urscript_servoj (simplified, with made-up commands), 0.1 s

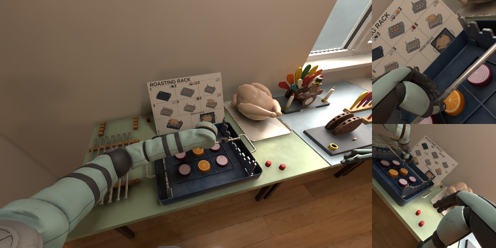R joints 16 68 10 105 124 -93 9, 441 -368 252, -5 19 -98, 77 64 9, 80, tips 12 -7 104, 17 85 105, 3 85 106. L joints 56 26 -52 88 55 -115 124, 560 90 95, 2 -3 -100, -88 -47 -1, 5, tips 13 -29 105, 19 -46 103, 4 -47 101. Torso joints 257. Base. Head 16 37. Camera 136 22 628, 70 22 -68, 27 -96 -3
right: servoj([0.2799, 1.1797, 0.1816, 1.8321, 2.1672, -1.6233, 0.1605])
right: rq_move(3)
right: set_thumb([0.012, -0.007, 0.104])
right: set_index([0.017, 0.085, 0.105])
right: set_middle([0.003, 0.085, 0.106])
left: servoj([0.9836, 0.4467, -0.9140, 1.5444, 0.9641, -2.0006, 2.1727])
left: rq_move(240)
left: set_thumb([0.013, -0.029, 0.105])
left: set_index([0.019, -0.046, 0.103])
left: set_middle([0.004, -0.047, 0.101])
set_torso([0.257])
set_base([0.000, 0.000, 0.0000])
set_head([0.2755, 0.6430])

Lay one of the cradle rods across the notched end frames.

right: set_thumb([0.012, -0.007, 0.105])
left: servoj([0.9832, 0.4197, -0.9173, 1.4983, 0.9576, -2.0145, 2.1951])
left: rq_move(255)
left: set_thumb([0.014, -0.042, 0.101])
left: set_index([0.018, -0.040, 0.100])
left: set_middle([0.004, -0.042, 0.099])
set_base([0.000, 0.000, 0.0003])
